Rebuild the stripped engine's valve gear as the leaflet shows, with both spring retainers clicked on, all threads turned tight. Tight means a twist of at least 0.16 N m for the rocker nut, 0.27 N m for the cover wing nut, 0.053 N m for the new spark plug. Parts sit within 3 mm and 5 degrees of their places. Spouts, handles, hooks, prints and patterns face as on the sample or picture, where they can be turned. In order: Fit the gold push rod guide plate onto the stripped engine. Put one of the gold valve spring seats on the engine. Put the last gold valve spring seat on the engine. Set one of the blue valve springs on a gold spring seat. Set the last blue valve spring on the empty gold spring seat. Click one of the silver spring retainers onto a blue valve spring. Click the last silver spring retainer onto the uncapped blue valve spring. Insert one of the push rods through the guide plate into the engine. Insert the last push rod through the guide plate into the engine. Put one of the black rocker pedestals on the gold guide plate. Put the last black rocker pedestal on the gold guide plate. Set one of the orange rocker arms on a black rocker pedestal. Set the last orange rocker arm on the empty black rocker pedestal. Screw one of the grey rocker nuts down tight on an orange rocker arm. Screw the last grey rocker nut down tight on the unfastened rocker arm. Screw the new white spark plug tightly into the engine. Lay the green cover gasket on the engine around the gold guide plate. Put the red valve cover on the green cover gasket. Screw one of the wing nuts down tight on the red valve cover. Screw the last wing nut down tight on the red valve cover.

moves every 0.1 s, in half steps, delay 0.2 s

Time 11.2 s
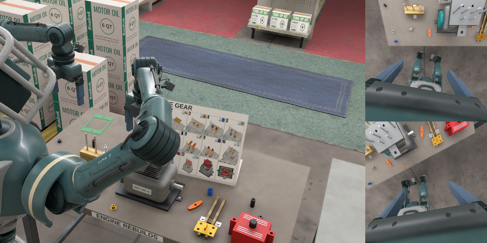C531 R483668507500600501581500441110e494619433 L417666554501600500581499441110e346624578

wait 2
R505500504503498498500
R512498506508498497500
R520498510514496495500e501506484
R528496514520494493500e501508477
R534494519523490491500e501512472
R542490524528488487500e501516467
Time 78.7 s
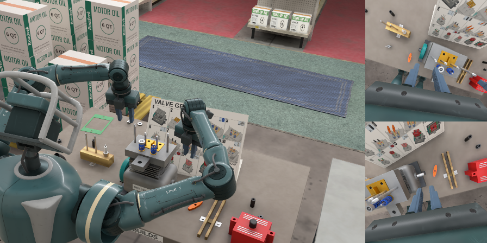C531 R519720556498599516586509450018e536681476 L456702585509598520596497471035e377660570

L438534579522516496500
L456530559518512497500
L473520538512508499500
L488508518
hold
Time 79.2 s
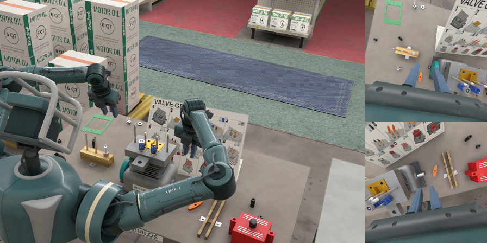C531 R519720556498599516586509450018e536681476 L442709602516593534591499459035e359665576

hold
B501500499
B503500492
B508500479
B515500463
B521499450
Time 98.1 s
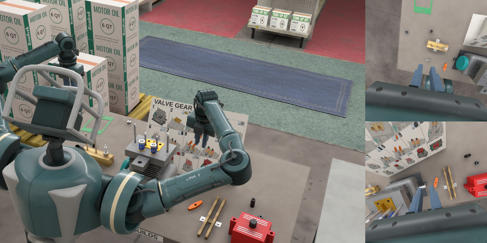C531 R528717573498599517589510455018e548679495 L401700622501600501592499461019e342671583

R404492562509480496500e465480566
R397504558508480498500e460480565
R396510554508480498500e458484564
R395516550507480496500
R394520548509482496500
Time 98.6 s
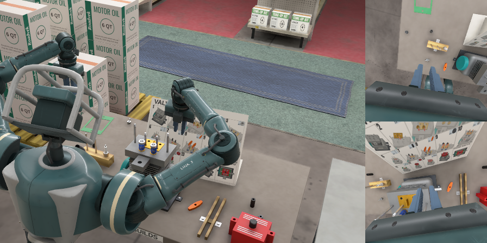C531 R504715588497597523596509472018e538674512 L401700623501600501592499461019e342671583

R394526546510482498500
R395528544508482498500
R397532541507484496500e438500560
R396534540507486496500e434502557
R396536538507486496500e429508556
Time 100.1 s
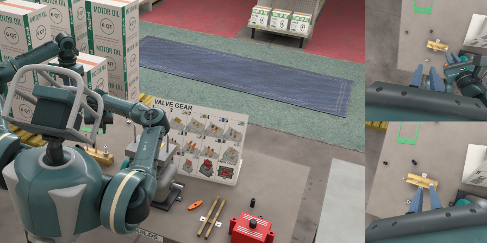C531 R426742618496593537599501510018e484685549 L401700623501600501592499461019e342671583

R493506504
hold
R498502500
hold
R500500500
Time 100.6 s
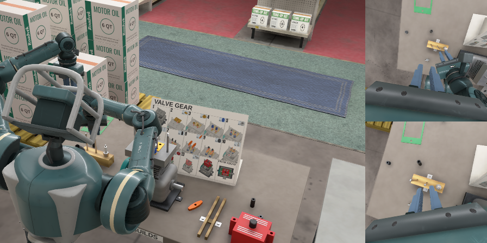C531 R422744619495593538599500511018e481686550 L401700622501600501592499461019e342671583

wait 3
R499510504
R496522509
R495534512500498498500
R497536513
R497532511500500500500
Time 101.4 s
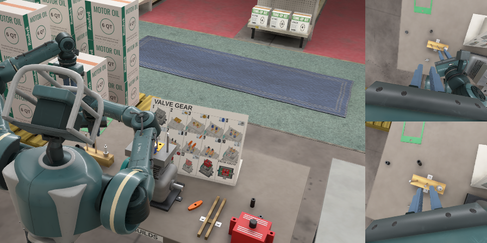C531 R422748621496593537599500512018e480689551 L401700623501600501592499461019e342671583

R498524511
R499514506
hold
hold
R500500500500500500482
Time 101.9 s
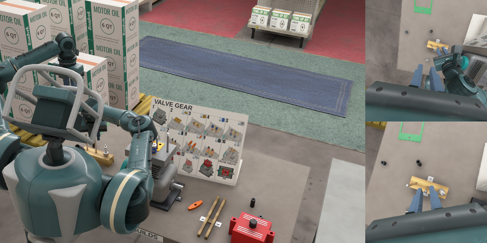C531 R422753623496593537599500512018e478692551 L401700622501600501592499461019e342671583

hold
hold
hold
hold
hold
hold
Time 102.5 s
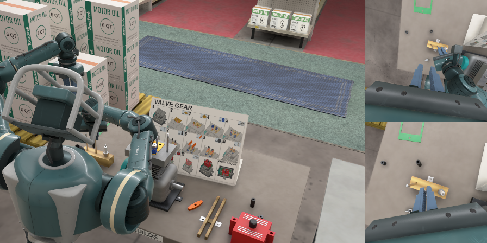C531 R422753623496593537599500512005e478692551 L401700622501600501592499461019e342671583

hold
R500484500
R500468500
R500450500
R502442500
R509448502505502503500
R520464505512506505500
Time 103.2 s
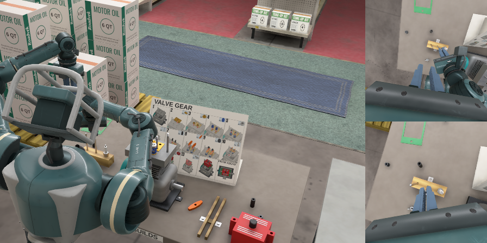C531 R422744623496593537599500512005e478688551 L401700623501600501592499461019e342671583

R539468509518512508500
R558464511524516513500
R574456509524518515500
R586450506522520515500
R593444500520520514500e587462458
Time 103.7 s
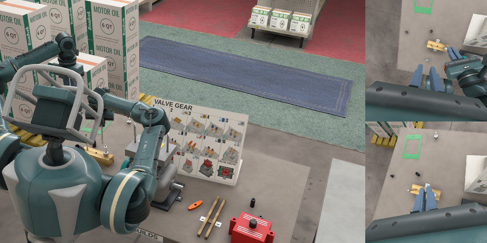C531 R433734625493584553600507501005e493680547 L401700622501600501592499461019e342671583

R597442493513518513500
R597442485506518509500
R596444479501518506500
R591444470497516503500
R590444462492514502500
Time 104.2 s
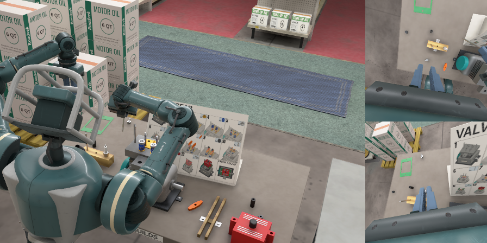C531 R458719622495577563597518486005e514672535 L401700623501600501592499461019e342671583

R585444453487514499500
R581444445485514496500
R575446435482514494500
R568448426480512493500e524466447
R560450416478512493500
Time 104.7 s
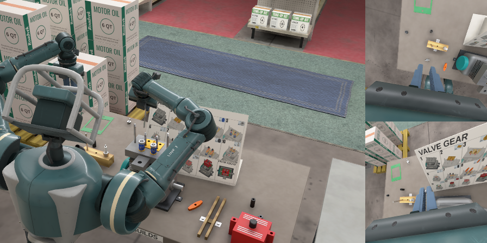C531 R480704609503584555595515472005e526666522 L401700623501600501592499461019e342671583

R548454410477510491500
R535464415480508493500
R522474429482508494500
R512482448486506495500
R504490464491502496500
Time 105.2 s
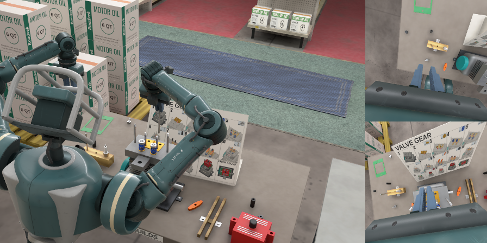C531 R492694587512591539593503462005e531660509 L401700622501600501592499461019e342671583

R502496481
R500500492
R500500498
hold
hold
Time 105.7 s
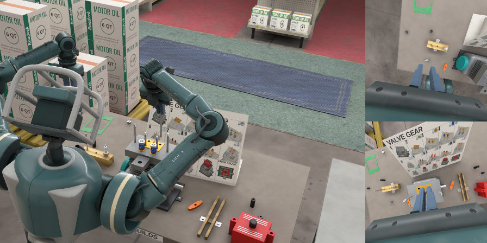C531 R492692582514593535592500461005e531659507 L401700623501600501592499461019e342671583

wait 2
R500512500498502500500
R499524502
R499532504496502501500
R499532502
R500528502e502504501
R500524500
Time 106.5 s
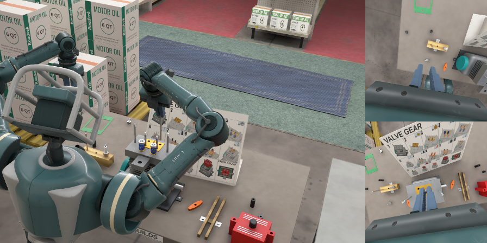C531 R492697583514593533592500460005e532660509 L401700623501600501592499461019e342671583

R500520500
R500522500498500500500
R502524501
hold
hold
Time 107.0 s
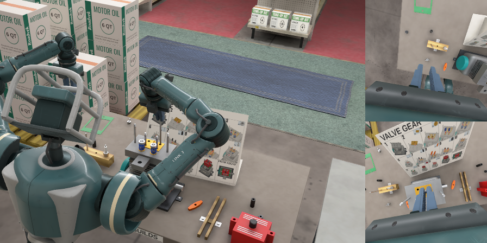C531 R492700583515593534592500460005e532661508 L401700622501600501592499461019e342671583

R502512501
R502498501
R500480502
R500462500
R500452498
R500454500
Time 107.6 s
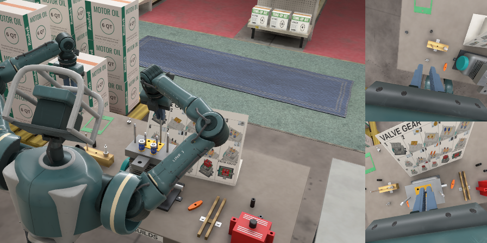C531 R492696583514594532592500460005e531660509 L401700623501600501592499461019e342671583

R500458502
R500466500
R500478500
R500488500
hold
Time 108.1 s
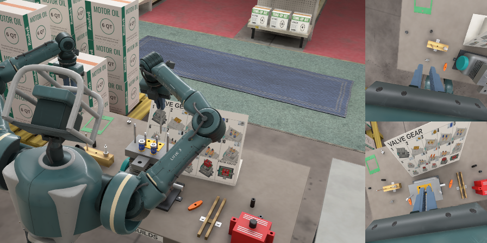C531 R492687583514594532592500460005e529657509 L401700622501600501592499461019e342671583

hold
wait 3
R500510500
R500522500e503502497
R500530500
R500532500
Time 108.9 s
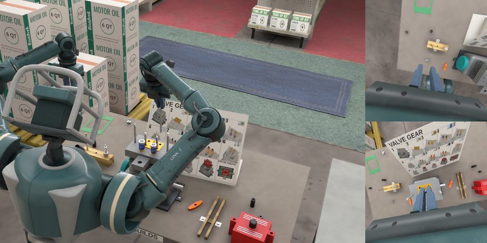C531 R492688583514594532592500460005e529657509 L401700622501600501592499461019e342671583

R500534500
R500534500
R500534500
R502532501500500502500
R502528500
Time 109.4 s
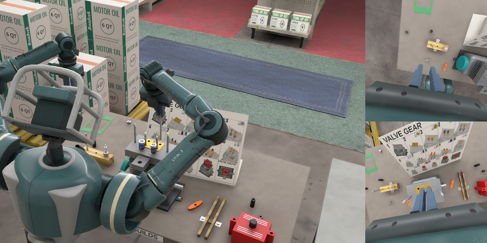C531 R492697583514593533592500460005e531660509 L401700622501600501592499461019e342671583

R500522500
R498518500
R500524500
hold
hold
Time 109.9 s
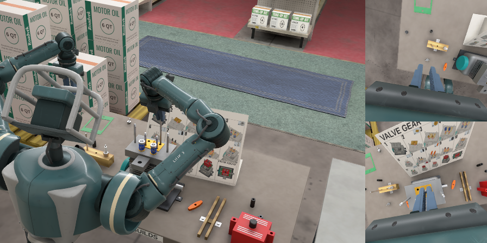C531 R492700583514593534592501460005e533661509 L401700622501600501592499461019e342671583

hold
R501512504
R501498504
R500482502
R500462500e489482497
R500452498
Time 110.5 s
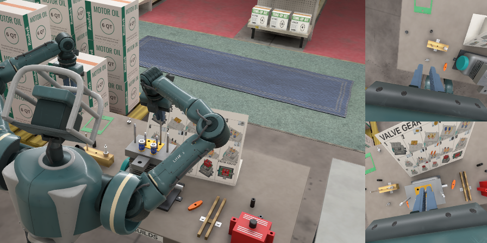C531 R492700583514594533592501460005e532661509 L401700623501600501592499461019e342672583

R500454500
R500460502
R500466500
R500478500
R500488500
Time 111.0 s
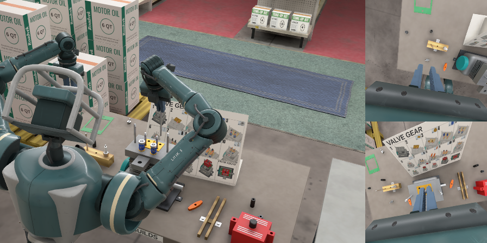C531 R492689583513594533592501460005e529657508 L401700623501600501592499461019e342671583

hold
hold
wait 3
R500508500
R500520500
R500530498
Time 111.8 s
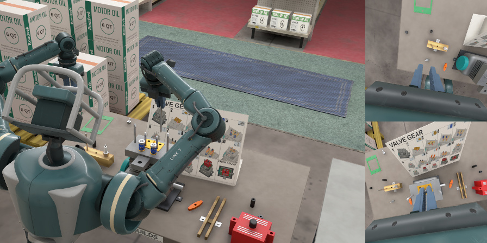C531 R492686583513594533592501460005e529657508 L401700622501600501592499461019e342671583

R500534498
R500536498
R500538498
R500532498e506506499
R498524500e502502500
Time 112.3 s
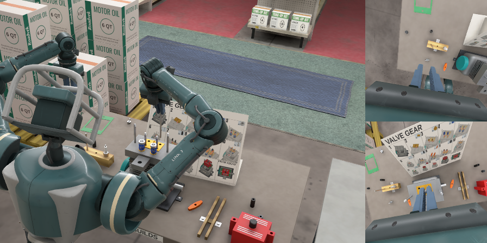C531 R492695583513594533592501460005e532660509 L401700622501600501592499461019e342671583

R498512499
hold
hold
R500500500
hold
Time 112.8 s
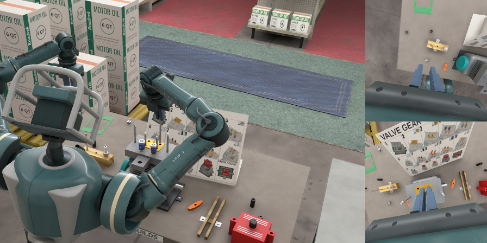C531 R492699582514594533592501460005e532660508 L401700622501600501592499461019e342671583

R500506500
R500510500
R500514500
R500514500
R500514500
R500512500
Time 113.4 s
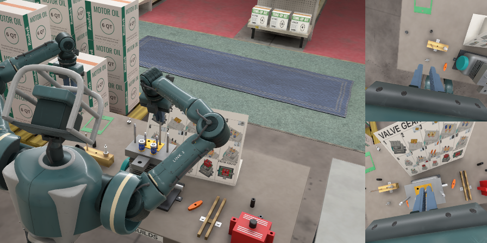C531 R492701582513594533592501460005e533661509 L401700622501600501592499461019e342671583

R500508500
hold
hold
hold
R500514500
R500532500
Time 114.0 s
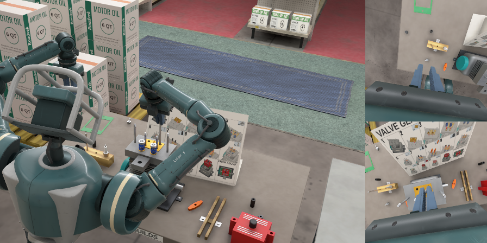C531 R492703583514594533592501460005e533662509 L401700622501600501592499461019e342671583

R500552500
R500564500
R500570500e510520506
R500566500
R500548500
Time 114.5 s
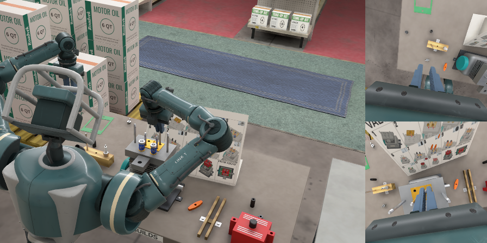C531 R492717583514594533592501460005e535667510 L401700623501600501592499461019e342671583

R500530498500500500510
R500512498500500500509
R500504500
hold
R500500500
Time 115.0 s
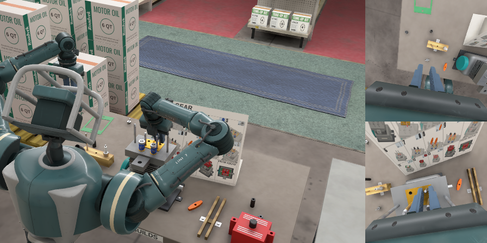C531 R492724583514594533592500460014e536669511 L401700622501600501592499461019e342671583

hold
hold
hold
R500484500 L503512503
R502468501 L508528506
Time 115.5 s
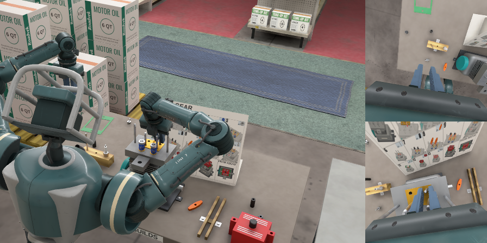C531 R492724583514594533592500460014e536669511 L401700622501600501592499461019e342671583

R503454505498502500500 L513556511
R510450508499504502500 L518578514
R528460514497506503500 L522596513
R551480516497506505515 L523600509e503532514
R575500513495508505500 L524604506e508532515
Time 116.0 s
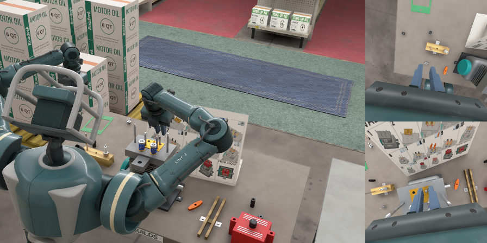C531 R494713584513594531591501458014e535666510 L405716625501600501592499461019e342678586

R596514506493512506500 L524600505e510532514
R604528495494514508500 L519586504500502500500e509528512
R606536487494514508500 L515568503
R604542479493514506500e530530462 L510546500500500500500
R603546477491514506500e526528463 L506532499
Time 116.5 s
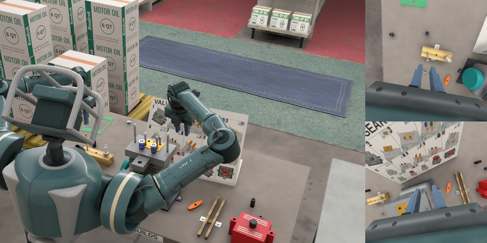C531 R518718584510596525586505449029e543674503 L410740627501600501592499461019e344685589

R601550474491514506500 L504516499
R598554470491514506500 L502508500
R595556469493514506500
R595556467493514506500
R592558465491514504500
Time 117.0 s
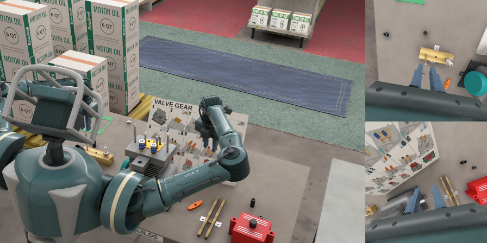C531 R545731577506598517578506438029e549682494 L411744626501600501592499461019e345687590

R590560464491514504500
R588564464491514504500e507522488
R586566465493516504500
R582570464493516504500
R578574465491514504500
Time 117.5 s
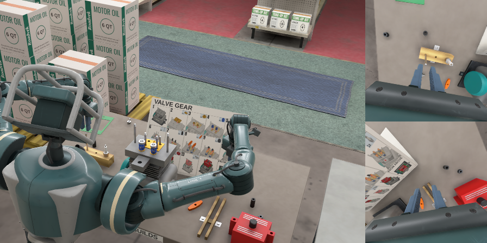C531 R568747568503600508569504428029e552690490 L411744626501600501592499461019e345687590

R567572469491512504500
R552566475492510502500
R533552484496508501500
R517538492498506500500
R505522497
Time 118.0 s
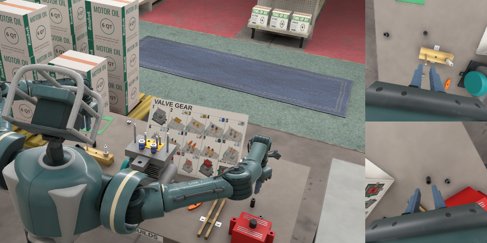C531 R584765561500600501561501421029e552697493 L411744626501600501592499461019e345687590

R502512500
hold
hold
hold
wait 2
L498512500
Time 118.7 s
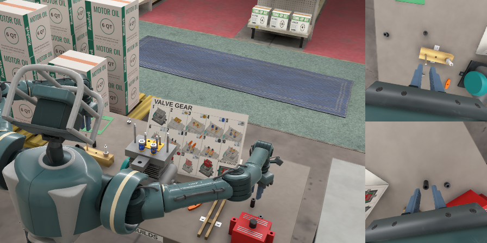C531 R585768560500600501560501420029e552699494 L411744626501600501592499461019e345687590

L498526500
L498536500500500502500
L498538500
L500534500
L500526500
L500516500
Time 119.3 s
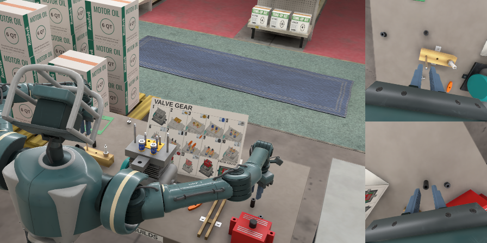C531 R585768560500600501560501420029e552699494 L411752627500600501592500461019e345690590

hold
hold
L500498500500500500482
hold
hold
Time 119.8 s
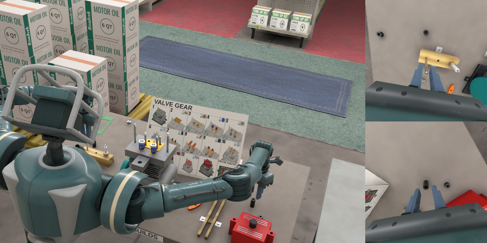C531 R585768560500600501560501420029e552699494 L411754627500600501592500461018e345691591

L500500500
hold
hold
L500486500
L500468500
L500448500
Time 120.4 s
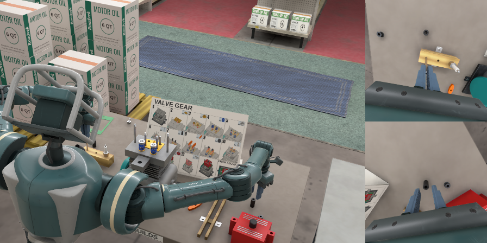C531 R585768560500600501560501420029e552699494 L411753627500600501592500461005e345691591

L502436500
L511430493e509466496
L525428486e520462497
L543426475e531462499
L557422465e541462500
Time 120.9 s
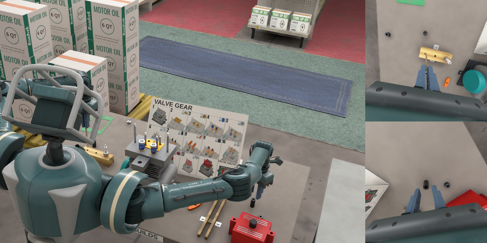C531 R585768560500600501560501420029e552699494 L413737625500600501592500461005e347684590

L566422459e552462502
L572424458e557460498
L576428457e565460497
L578430456e566460492
L578434456e569462489
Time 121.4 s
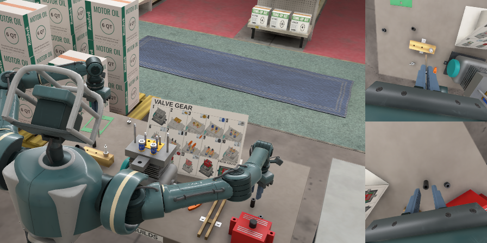C531 R585768560500600501560501420029e552699494 L430717615500600501592500461005e361674589

L578438456e572464485
L582438455
L583440453
L585444453
L585448453500500498500
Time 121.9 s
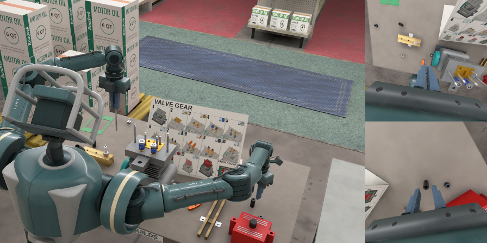C531 R585768560500600501560501420029e552699494 L451700603500600501592501461005e381664585

L587450452e590476454
L585454453
L576464457
L561476465
L544486477
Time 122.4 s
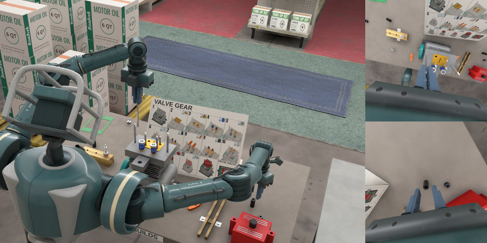C531 R585768560500600501560501420029e552699494 L473688590500600500592500461005e405660573

L529492485
L517496492
L507498496
hold
hold
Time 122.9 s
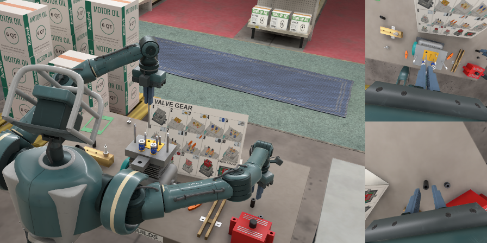C531 R585768560500600501560501420029e552699494 L481686586500600500592500461005e414660567

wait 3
R498512499498502500500 L500510500
R498524499 L500522500
R498536499 L500532500
R498538500 L502536500
R500534500 L500536500e489504515
R500526500 L500536500498500500500
